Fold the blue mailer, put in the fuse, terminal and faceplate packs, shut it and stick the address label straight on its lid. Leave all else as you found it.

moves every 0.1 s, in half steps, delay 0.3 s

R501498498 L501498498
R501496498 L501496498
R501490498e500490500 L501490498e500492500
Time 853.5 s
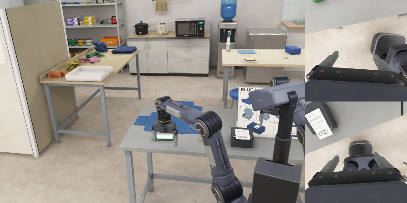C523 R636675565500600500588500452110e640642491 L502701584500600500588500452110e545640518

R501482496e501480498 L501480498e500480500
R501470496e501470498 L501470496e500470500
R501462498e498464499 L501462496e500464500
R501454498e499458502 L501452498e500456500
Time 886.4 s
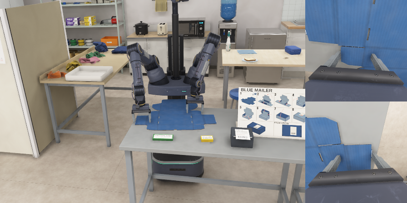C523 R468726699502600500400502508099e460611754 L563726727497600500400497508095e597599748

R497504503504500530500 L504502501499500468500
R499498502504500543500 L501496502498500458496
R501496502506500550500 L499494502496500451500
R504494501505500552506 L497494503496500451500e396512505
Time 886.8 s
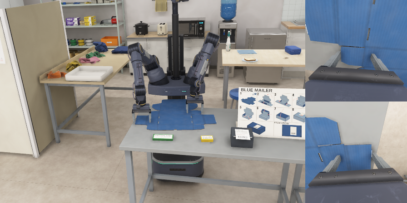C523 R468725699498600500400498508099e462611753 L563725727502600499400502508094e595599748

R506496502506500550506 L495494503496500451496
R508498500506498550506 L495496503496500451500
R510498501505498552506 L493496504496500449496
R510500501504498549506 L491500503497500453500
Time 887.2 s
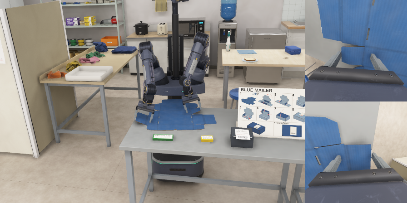C523 R469721699468595503406468508097e481608750 L562721727531595497405531508091e577597750

R506506502503498532506 L495506503497500468496
R501512502502498515506 L501510502498500485496
R498516501503498505506 L504514501499500496496
R497518503501498502506
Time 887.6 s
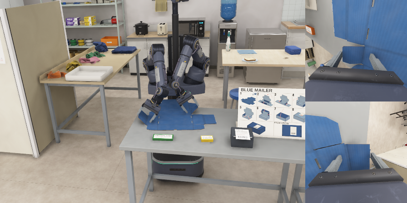C523 R471718699443582505418443508091e501612749 L560718727556583495417556506086e559602752

R495518503501498502506 L506516502501500498496
R497518503501498502506
R497516503502498501510 L506514502501500498510
R495504503502498501509 L508502502501500498508
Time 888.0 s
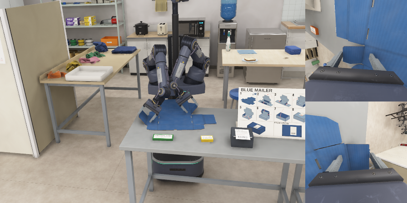C523 R471717699439579505422438507087e504614748 L559718727560580495421560506083e556604752

R491488503502500499516 L510488501502500501514
R491470503501500490500 L514472502501500511500
R495456511498500479506 L516456496501500523528
R512464543497500462500 L531464467502500536500
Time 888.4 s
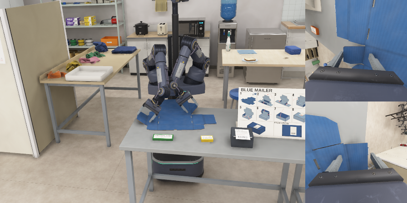C523 R470717699438579505422438507095e504613749 L560718727560579495421561506080e556603753

R533484577495500448500 L550482431504500543500
R549502596496500444500 L560498409505500547500
R557510596495500448500 L560504405505500547500
R562518592497500455500 L556514402503500545500
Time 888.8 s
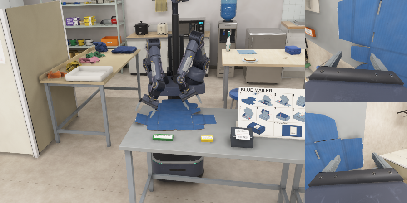C523 R471711704455589504411455507102e495603754 L565711722545589496411545507091e569595755

R566528586498500464500 L549526400501500538500
R559544574498500470500 L538546409501500532500
R550556563499500477500 L531558424501500525500
R529548536500500485500 L517550457499500516500
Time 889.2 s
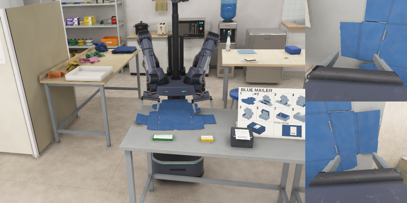C523 R483713723487599501401487508102e479591765 L576713703514599499401514508108e595597750

R512534516 L505534485
R501522504 L498522501
R499518502500500500496 L499518504501500498496
R498518501 L499518504
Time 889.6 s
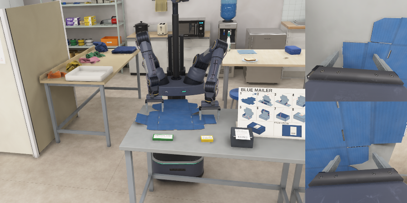C523 R491723733501600501400501508102e476593764 L582723690499600500400499508108e607610742

R499516502 L498518501500500500500
R497514503500502500496 L501518502500500500496
hold
R493512502501502504496 L504516501501500496496
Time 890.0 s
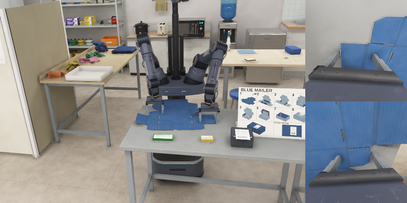C523 R492726733502600500400502508098e477595761 L581726690499600500400499508104e606612741

hold
R493514502501502504496 L504516501499500496496
hold
R495514503501500504496
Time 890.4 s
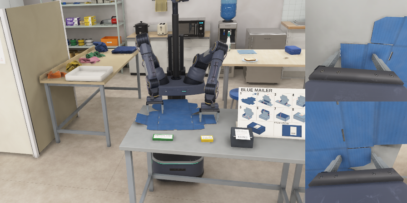C523 R492726733503600499400503508093e476596761 L581726690497600500400497508101e607613740

R495512503503500505500
R497510503503500509500 L501514502498500491506
R497508503503500518496 L501510502499500483500e471500493
R497502503504500530500 L501504502498500470500
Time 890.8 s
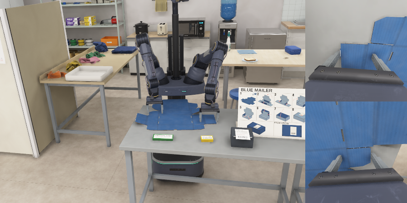C523 R492726733503600499400503508090e476596761 L581726690498600500400498508100e607613740

R499496504504500541500 L499498504498500458500
R501492502505500547500 L497494503496500451500
R503492503504500549506e630516503 L495494503496500449506
R506492502504500549506e622526505 L491496503496500449506
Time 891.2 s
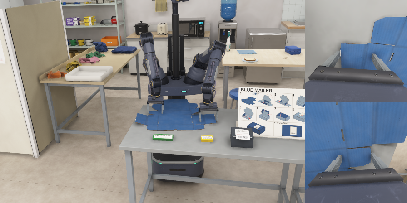C523 R492724733492600501401491508090e483594761 L581724690508600499401508508100e603612740

R508494502507500548506 L489496503496500449506
R510496501507498548506 L488498505496502449506
R510498501505498545506 L488502505497502453506
R506504502504498530506 L493508504497502468506
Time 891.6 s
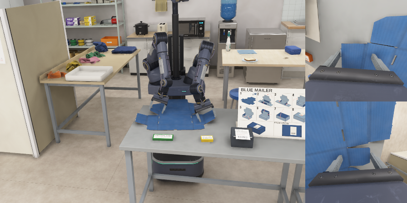C523 R493720733461592503408461508086e507595763 L580720690540592497409540507096e584610740

R501510502502498513506 L497514503498502485506
R497512503501498502506 L501518502501502496506
L503518503501500498506
R499514504502498501506 L503518503501500498506
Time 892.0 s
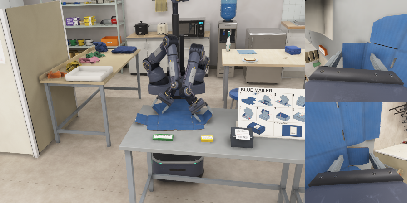C523 R495718733440580505421439508081e524602765 L578717690561579495421561505090e567614740

L503518503501502498510
R499514502502500501506 L503508503501502498508
L508494502502500499514
R501514502501500498506 L510476503502500507500
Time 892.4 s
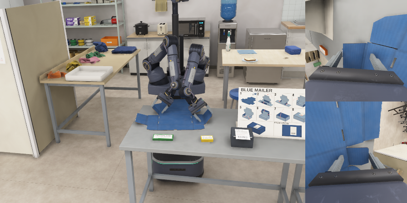C523 R495718733439579505421439507079e525602765 L578717690561579494421562505088e567614741

L508460502503502518508
R501512502501498498506 L494458492510518528500
L470474481523542536500
R504514501501500498506 L452488473530560540500
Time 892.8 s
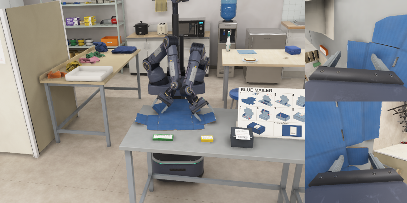C523 R494718733439579506421438507077e525602765 L579714690559581495419559506096e568613741

L448492472532566541500
R506512502499500498506 L443500475528570533500
L438508475522578525500
L435516479515580519500
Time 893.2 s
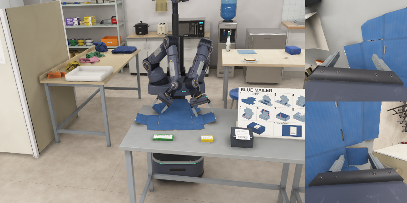C523 R494718733438578506422438506076e525602765 L573709686535594495415534540103e582606742

L435520479512580516500
L433522480510580515500
L435522481511580518500
L441532482510574515500
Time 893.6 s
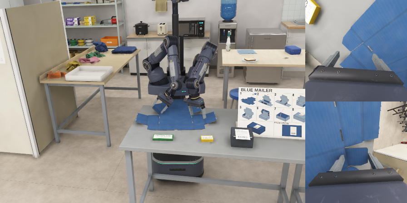C523 R494718733438579505422438507074e525602765 L560711681515599497445511583103e589612739

L448548485509564513500
L465548492503542509500
L486534498498518506500
R504510501 L498520499e506516495
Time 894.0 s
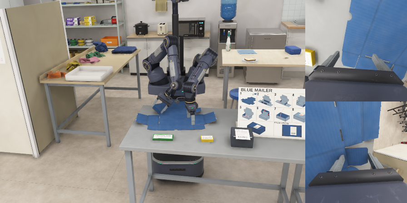C523 R494718733438579505422438507073e525602765 L549716677504600499489502599103e589622734

R504510501501500498517 L499518502498500499496e504518495
R501502502 L499518502e499516496
R499488502501498498523 L499518502
R495472503499498489500 L500522500
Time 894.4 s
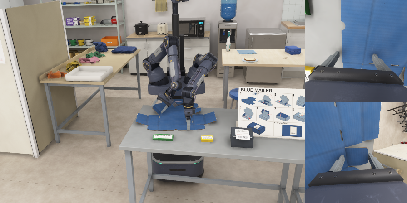C523 R494718733438579505422438507074e525602765 L544724675500600499508501600103e587630731

R493460502498500479496 L500528500
R479464502492518471496 L499530498494500500496
R470480502483540468500
R466494502479556467500 L501530498492500500496
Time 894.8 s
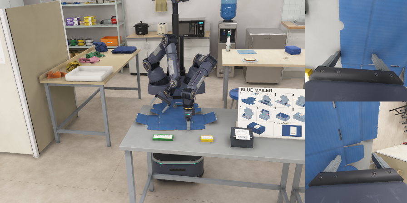C523 R494715733442581505419442506097e523599766 L544726676500600502508498600100e587633730

R463498504477562464496
R463498504477562464500
R463498504477562466500
R468500503481562467496
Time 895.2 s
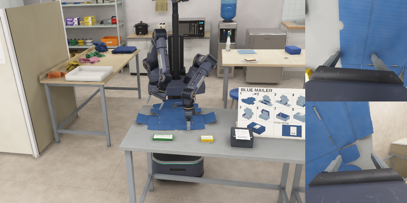C523 R488711733464593507414464537093e506590769 L544726676500600502508498600098e587633730

R472502502486564469500
R479504502493568473496 L499528498489500501500
R485506502499568477500 L499526498483500501500
R487506502501570475496 L499520498470500502500
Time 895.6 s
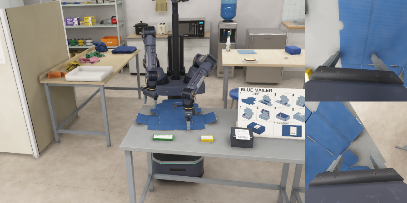C523 R481711734491599503434491574085e488585771 L544726676500600502508498600098e587633730

R489508503503570476500 L501514498460500503500
R489520503502564478496 L500512500453500505500
R492534500501552482500 L499510502451500504506
R492530500502532488496 L501512504451500504500
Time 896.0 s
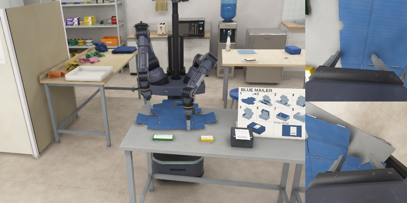C523 R478712734509600502476500597077e476586772 L544725676500600494508506599098e588630731

R496516499 L500512506450500506506
R499502498500502500496 L501516504458500506506
R501500498 L501520502467500505506
R501500498500500500496 L501522498474500503496e392484533
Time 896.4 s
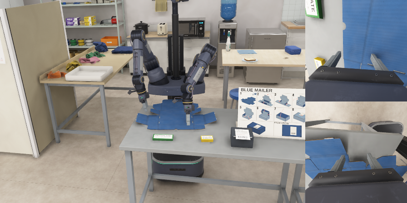C523 R476718735521598499508499600069e467590770 L544721677498594466508534594093e588616737

L503522497477498501496e405496526
R501500498500500500496 L502520494480498503496e428506516
L498522491485502500496e455514503
R501500498500500500496 L498522485492500500496e491522487
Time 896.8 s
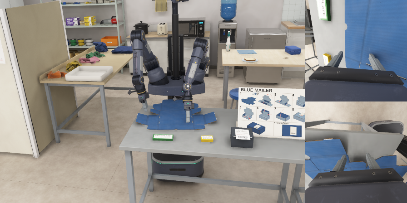C523 R476718735521598499508500600061e467590770 L544720680496587451508549587082e575606744

L499522483494500498496
R501500498500500500496
hold
R501502498500500500496
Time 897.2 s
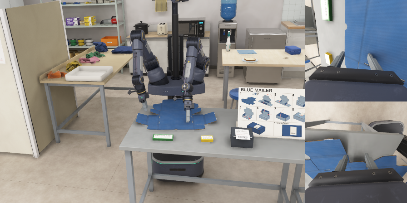C523 R476717735521598498508500600053e467590770 L545720681495584445507555583070e563603749

hold
R502500499502500501496 L501520482494498500523
L499506481
R501500498500500500496 L501486477494498500529e509498497
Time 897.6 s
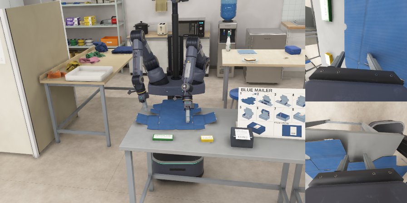C523 R476718735521598498508500600045e467590770 L544720681495584445507555583070e563604749

L501472475497498497500e516492501
R501498502500500500496 L503470484503498497500e530490496
R503498503 L501472490508498500500e538492492
R503498503499500502496 L498472491508500500500e540494491
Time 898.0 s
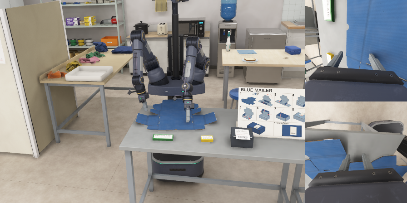C523 R475718734521598499508499600037e467590770 L544718679495583445507556583090e563603750

L497480495513502500505e558504480
R501500502500500500496 L501494496526500497500
L501510496538500497500
R500500500500500500496 L501520498547500497500
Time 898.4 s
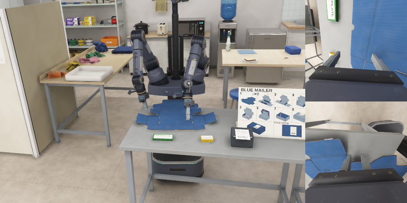C523 R476718734520598499508500600029e467590770 L544713677497587450507550586104e571601748

L500520500547500497500
R499500502500500500496 L500520500549500498500
L500520500545500497500
R501500502500500500496 L500514500530500498500
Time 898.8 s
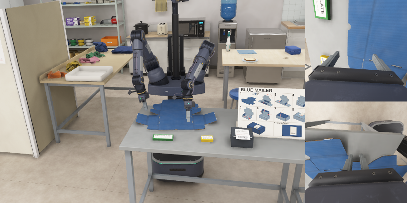C523 R476718734520598499508499600021e467590770 L544714676499596471508529595104e585610740

hold
R501500502498500499497
hold
R499500502500500500497 L501498502
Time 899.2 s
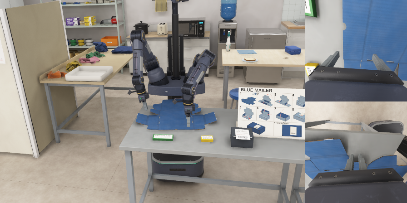C523 R476718734520598499508499600013e467590770 L544718675500600501508499600104e585625733

hold
R501498502500500500497
hold
hold
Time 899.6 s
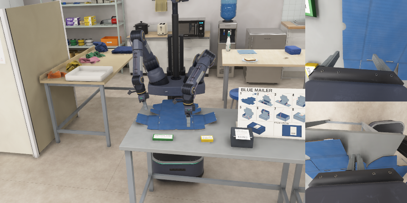C523 R476718734521598499508500600004e467590770 L544718675500600501508499600104e585625733

hold
L501498502
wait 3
L506512500
L511526499
L511530499498500499500
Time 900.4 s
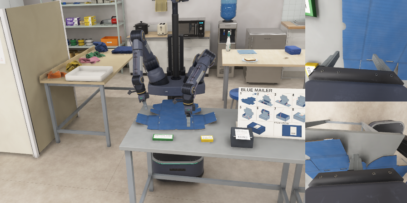C523 R476718734521598498508500600000e467590770 L544718675500600501508499600104e585624733

L504524501496500501500
L501520502
L501518502498500499496
L502516501500500500500
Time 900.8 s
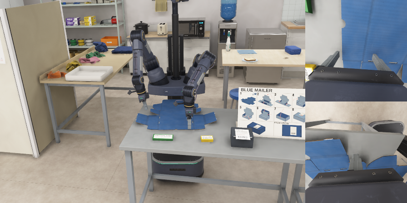C523 R476718734521598499508500600000e467590770 L546722675500600500508500600104e585627732

L500516500
L502524501
L500528500496500501496
L500530500
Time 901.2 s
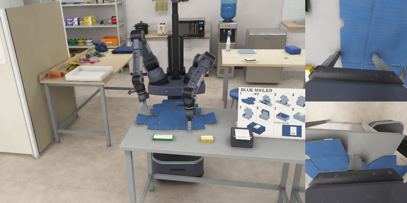C523 R476718734521598498508500600000e467590770 L546725675500600500508500600101e585628732

hold
hold
L501528498492500500496
hold
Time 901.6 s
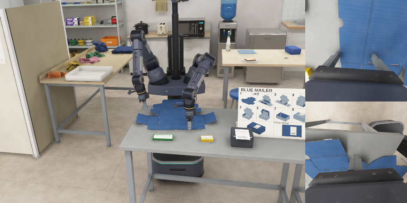C523 R476718735521598498508500600000e467590770 L546726675500600502508498600099e584630731

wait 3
L501526498487500500500
L501522498480500503500
L501518498468500503500
L502512501457500504500
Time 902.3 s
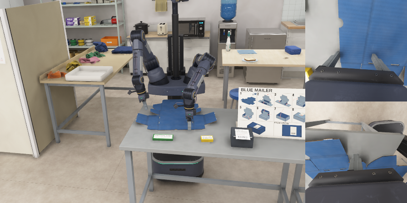C523 R476718734521598498508500600000e467590770 L546726675500600502508498600099e584630731

L501510502453500503500
L501510502451500504506
L501512504451500504506
L502514507453500505506
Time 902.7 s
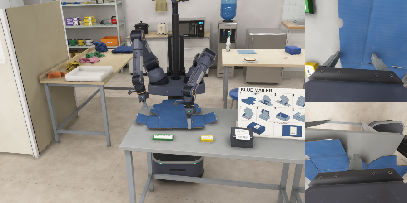C523 R476718735521598498508500600000e467590770 L546724676499599485508515599098e586622734

L502516507461500505506e391464543
L501524504470502504506e372486543
L503528505479500502506
L502534507481500501506
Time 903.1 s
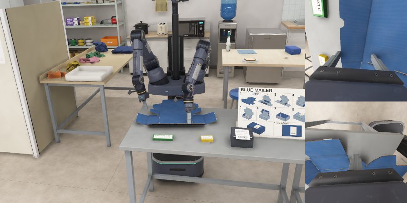C523 R476718735521598498508500600000e467590770 L546720677497591458507542591095e579609741

R501500498 L501528502484500499506
L501530498490500499506
L501530496494500498506
L501532496
